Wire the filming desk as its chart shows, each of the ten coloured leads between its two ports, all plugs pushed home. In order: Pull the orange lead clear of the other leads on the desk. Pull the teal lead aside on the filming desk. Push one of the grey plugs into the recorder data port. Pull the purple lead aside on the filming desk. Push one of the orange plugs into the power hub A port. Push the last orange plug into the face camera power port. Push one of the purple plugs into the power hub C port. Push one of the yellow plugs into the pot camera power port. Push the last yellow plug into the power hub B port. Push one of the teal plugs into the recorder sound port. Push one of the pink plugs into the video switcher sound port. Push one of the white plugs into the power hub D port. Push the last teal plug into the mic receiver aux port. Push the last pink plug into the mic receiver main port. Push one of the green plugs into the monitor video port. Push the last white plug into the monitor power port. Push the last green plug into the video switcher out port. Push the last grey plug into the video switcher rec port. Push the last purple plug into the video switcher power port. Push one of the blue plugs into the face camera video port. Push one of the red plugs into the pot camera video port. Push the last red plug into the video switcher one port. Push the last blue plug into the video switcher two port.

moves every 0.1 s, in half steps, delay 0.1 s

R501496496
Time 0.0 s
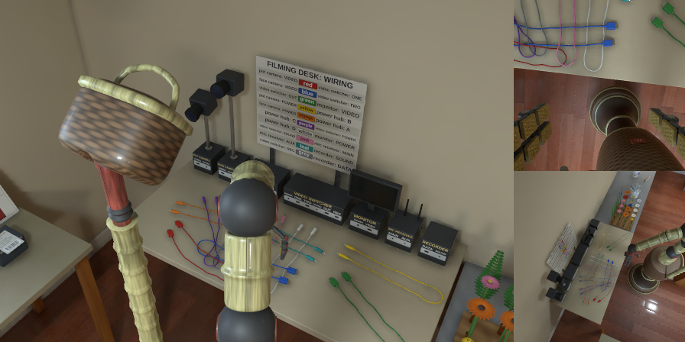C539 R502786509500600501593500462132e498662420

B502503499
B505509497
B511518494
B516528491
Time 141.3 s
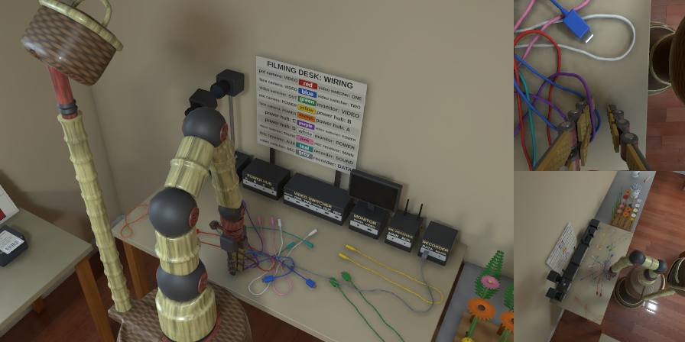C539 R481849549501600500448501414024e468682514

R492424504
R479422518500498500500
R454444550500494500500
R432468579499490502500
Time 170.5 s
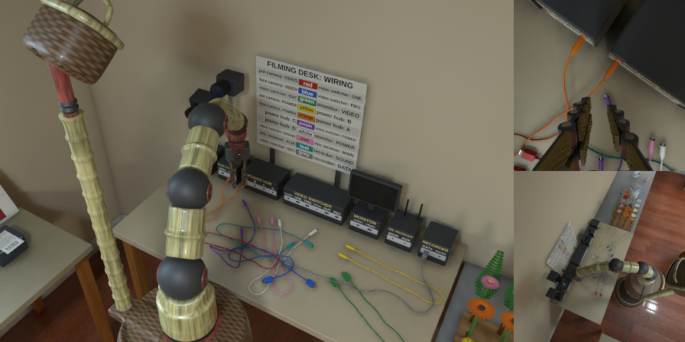C539 R483828639500600501599500515024e467702551

R520510479498480499500
R508510490498492499500
hold
hold
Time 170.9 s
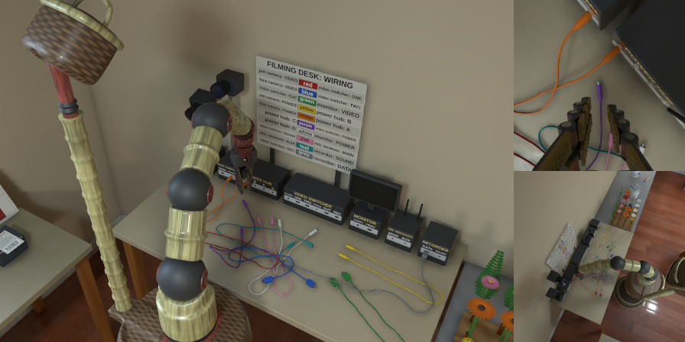C539 R488830634500600501594500533024e470700549

hold
hold
R501516496500498500500
R504538495500496500500
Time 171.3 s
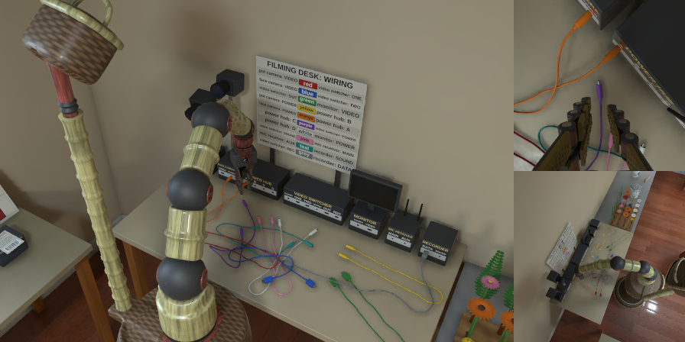C539 R488830634500600501594500533024e470701549

R504556493500496500500
R504560493500496500500
R503558492500494500500
R503550492
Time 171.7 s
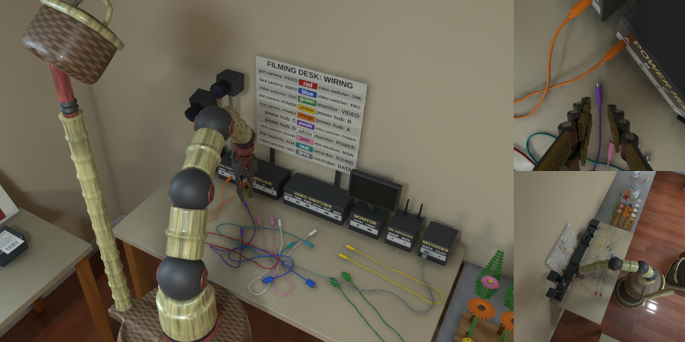C539 R489843633500600500593500537024e471708553

R502536494503498499500
R501522496
R497506503
R494500511
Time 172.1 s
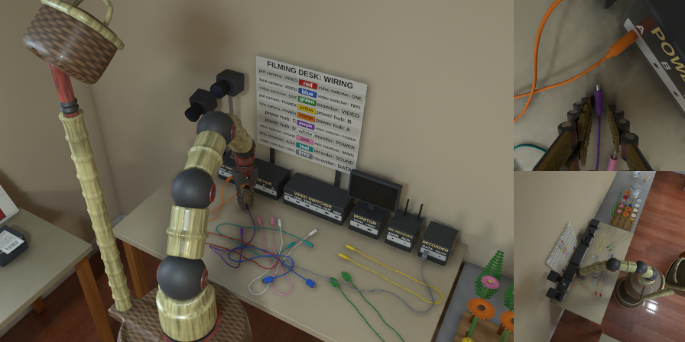C539 R489851633500600501592499538024e471712555

hold
R499496502
hold
hold
